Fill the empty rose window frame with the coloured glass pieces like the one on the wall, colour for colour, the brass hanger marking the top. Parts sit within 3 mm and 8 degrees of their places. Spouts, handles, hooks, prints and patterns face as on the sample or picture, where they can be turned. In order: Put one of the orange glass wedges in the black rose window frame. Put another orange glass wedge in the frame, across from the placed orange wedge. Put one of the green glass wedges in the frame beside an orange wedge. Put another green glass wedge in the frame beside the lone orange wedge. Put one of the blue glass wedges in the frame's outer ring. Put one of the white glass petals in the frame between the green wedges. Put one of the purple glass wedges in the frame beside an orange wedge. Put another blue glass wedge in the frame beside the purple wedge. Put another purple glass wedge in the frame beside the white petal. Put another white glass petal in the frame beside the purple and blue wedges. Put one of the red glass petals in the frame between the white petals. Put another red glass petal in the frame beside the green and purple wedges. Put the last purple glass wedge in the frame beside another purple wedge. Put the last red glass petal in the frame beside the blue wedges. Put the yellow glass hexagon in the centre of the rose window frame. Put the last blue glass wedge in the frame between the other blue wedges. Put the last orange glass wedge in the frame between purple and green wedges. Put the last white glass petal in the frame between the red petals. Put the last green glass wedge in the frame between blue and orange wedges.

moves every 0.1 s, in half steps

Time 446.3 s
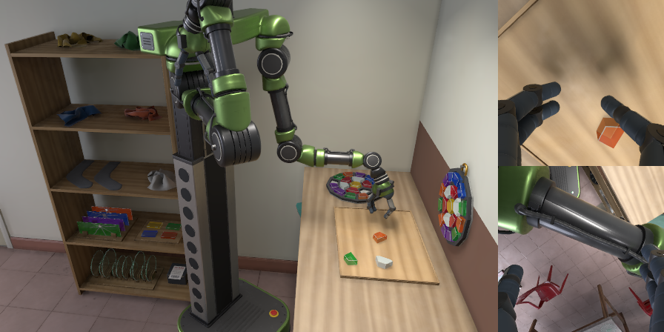C528 R467573508500600500580500439126t500425646i512574647m488574647e493597469 L637745609500600501565500424045t500531645i512470646m488469646e541680640

L472508385498532500500
L473510395498528500500
L476512413498524500500
L481512432498518500500
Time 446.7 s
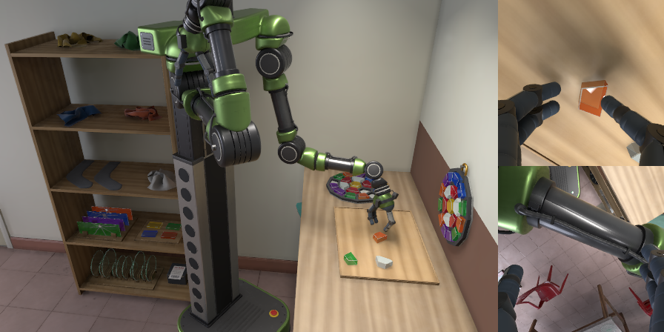C528 R468573508500600500580500439126t500425646i512574647m488574647e493597469 L632747590500600500551500414045t500531645i512470646m488469646e543680636

L488508459
hold
hold
hold
hold
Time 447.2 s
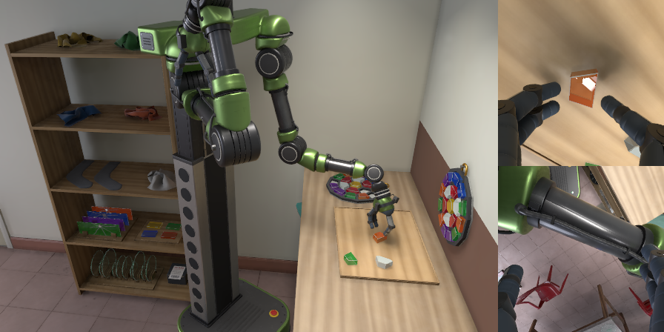C528 R467573508500600500579500439126t500425646i512574647m488574647e493597469 L631748587500600500549500413045t500531645i512470646m488469646e544680635

L500516502500502500500
L500530502
L502534502
L500528502t500496500i500504500m500504500
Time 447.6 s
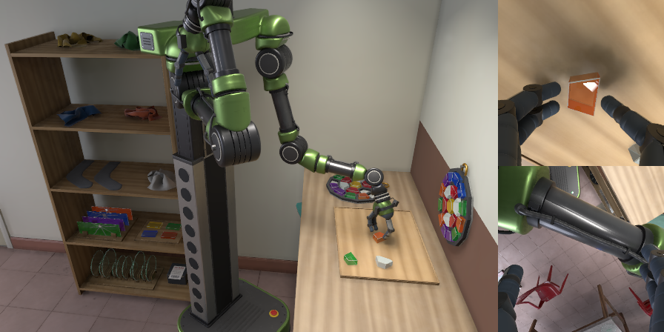C528 R468573508500600500579500439126t500425646i512574647m488574647e493597469 L631753587499600500548500412044t500531645i512470646m488469646e545679635

L500518502t500495500
Li500504500m500505500
Lt500496500i500504500m500504500
L498500502t500496500i500504500m500504500
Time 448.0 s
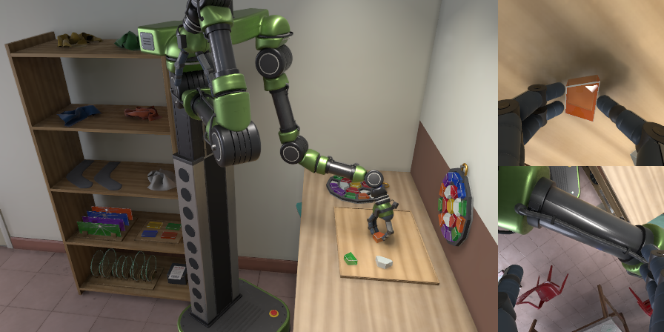C528 R467573508500600500579500439126t500425646i512574647m488574647e493597469 L631755587500600500548500412034t500525645i512475646m488474646e545679634

Lt500496500i500504500m500504500
Lt500501500i500499500m500504500
Lt500498500i500501500m500501500
L500498502t500493498i500504499m500503499
L500490502t500489497i500507498m500506498
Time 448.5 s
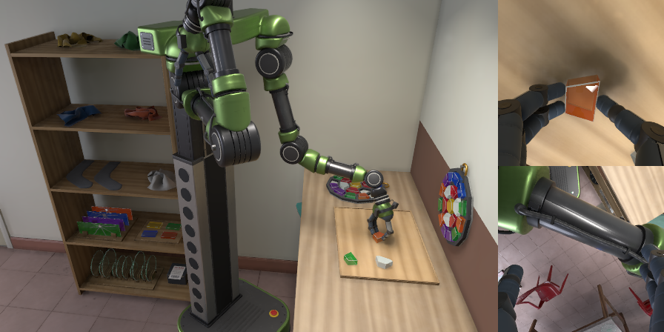C528 R467573508500600500579500439126t500425646i512574647m488574647e493597469 L631755587500600500548500412032t500524645i512476646m488476647e545679634

L500476502i500507498
L498460502i500508498m500508498
L499448504500502498500
L502448512500512498500
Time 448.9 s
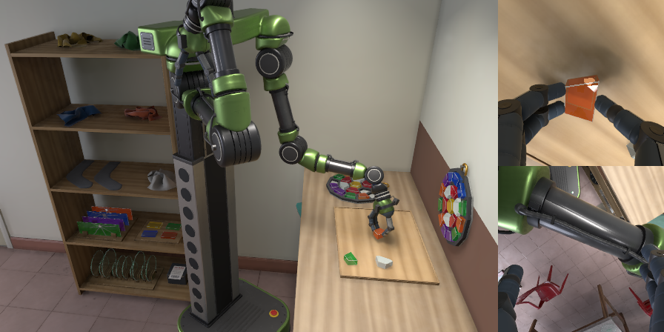C528 R468573508500600500580500439126t500425646i512574647m488574647e493597469 L631749587500600500548500412030t500523645i512476646m488476646e544680635

L506456525500522500500
L513468543500534500500
L517478558500540500500
L521484572502544500500
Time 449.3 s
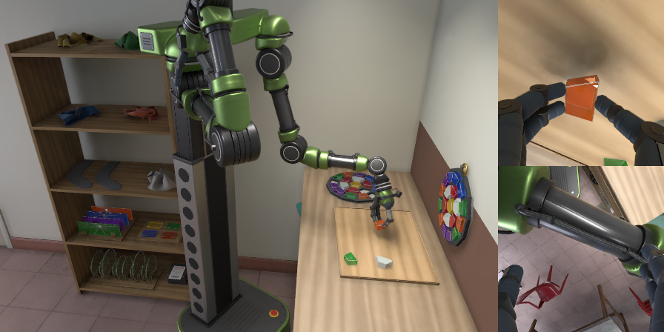C528 R467573508500600500579500439126t500425646i512574647m488574647e493597469 L633743593501600500531500405030t500523645i512476646m488476646e545679636

L523488581502546500500
L524492591502548500500
L524496600502548500500
L525498607502546500500
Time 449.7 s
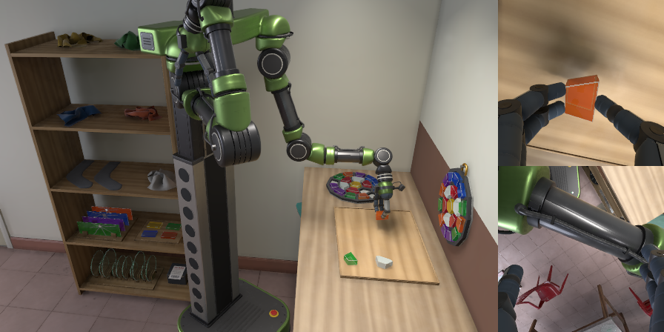C528 R468573508500600500579500439126t500425646i512574647m488574647e493597469 L638742609501600501503501400030t500523645i512476646m488476646e551678639

L526500615502546500500
L527500619502546500500
L526500624502548500500
L522500628502548500500
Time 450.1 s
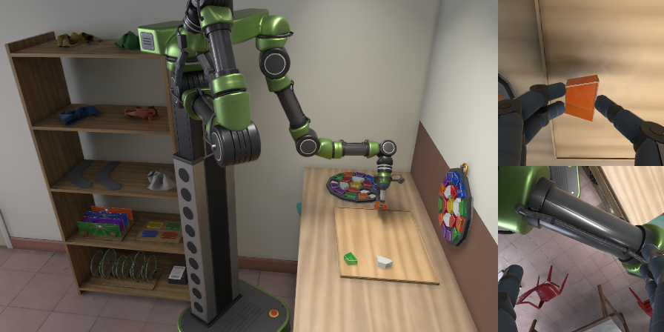C528 R468573508500600500579500439126t500425646i512574647m488574647e493597469 L643742630502600501474502403030t500523645i512476646m488476646e560675644

L521502630502546500500
L519502631502546498500
L516502629502546498500
L510502628504548499500
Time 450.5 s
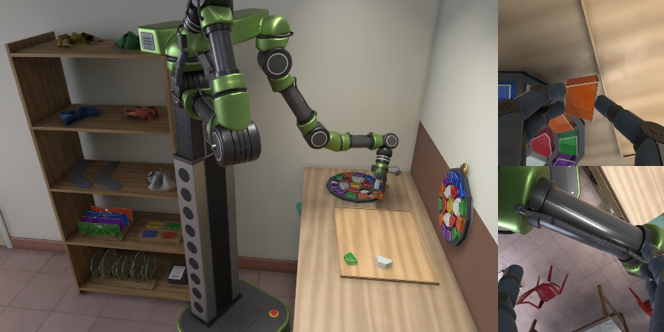C528 R468573508500600500579500439126t500425646i512574647m488574647e493597469 L647743653503600501448503415030t500523645i512476646m488476646e571669652

L506502627504548499500
L499504624504546499500
L495502620504546497500
L485502614504546497500
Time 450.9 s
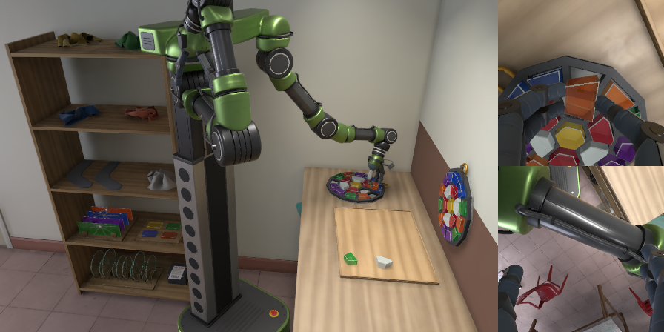C528 R468573508500600500579500439126t500425646i512574647m488574647e493597469 L647744675504600501426504433030t500523645i512476646m488476646e579662661

L481500608504548499500
L471500602504548499500
L466498594502548500500
L456500584502546500500
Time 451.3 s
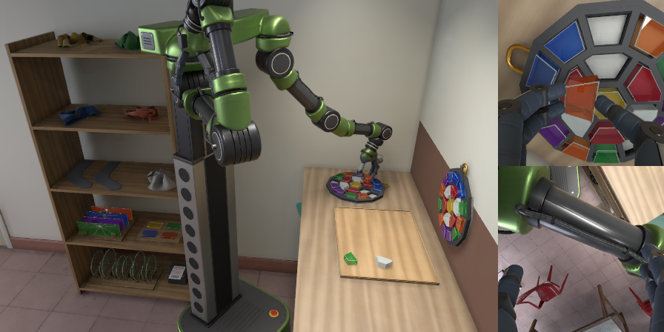C528 R468573508500600500579500439126t500425646i512574647m488574647e493597469 L643745694506600501409506458030t500523645i512476646m488476646e582658669

L451500575504546499500
L443502564504546499500
L439502552504546499500
L432500541504546501500
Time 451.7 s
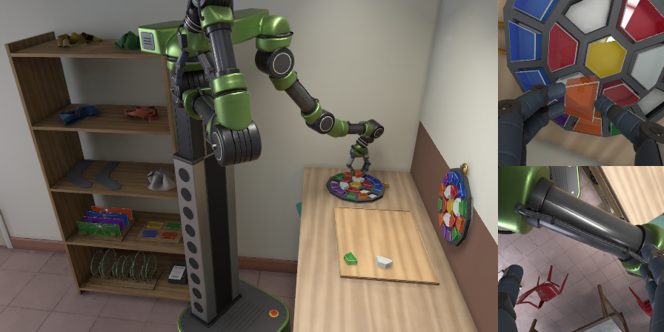C528 R468573508500600500579500439126t500425646i512574647m488574647e493597469 L634745707506600501401506486030t500523645i512476646m488476646e575662671

L427500528502548502500
L421500512503548504500
L417500499501546506500
L415500487501544506500
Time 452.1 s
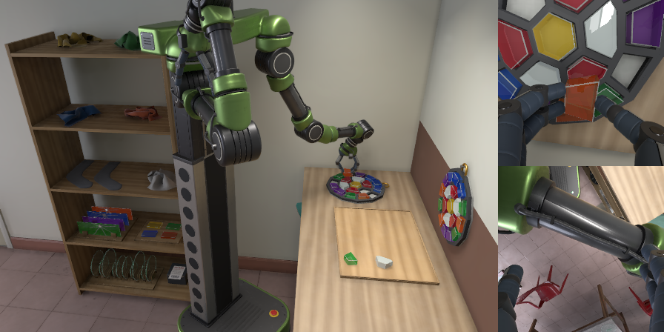C528 R468573508500600500579500439126t500425646i512574647m488574647e493597470 L621745710505600500401505515030t500523645i512476646m488476646e562671665

L420502480501542508500
L430508479501536506500
L444514478501530506500
L463512486
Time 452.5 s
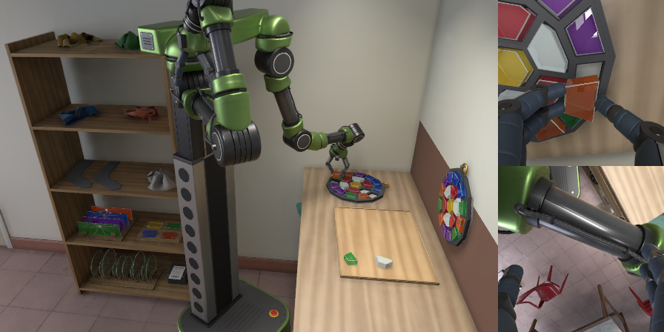C528 R468573508500600500579500439126t500425646i512574647m488574647e493597470 L608747706501600500407501538030t500523645i512476646m488476646e550677658

L483506493500508502500
hold
hold
hold
hold
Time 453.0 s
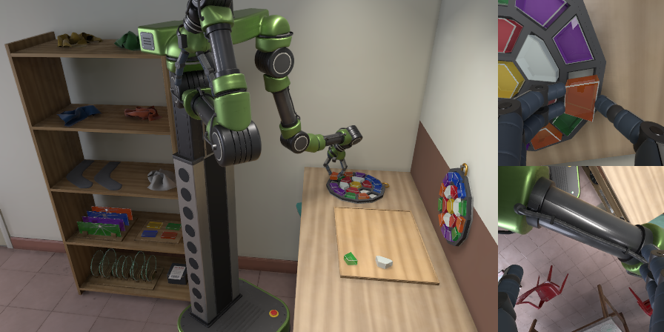C528 R468573508500600500579500439126t500425646i512574647m488574647e493597470 L606748705500600500409500541030t500523645i512476646m488476646e548678657

hold
hold
L498500500
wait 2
L498498500
hold
L498506500
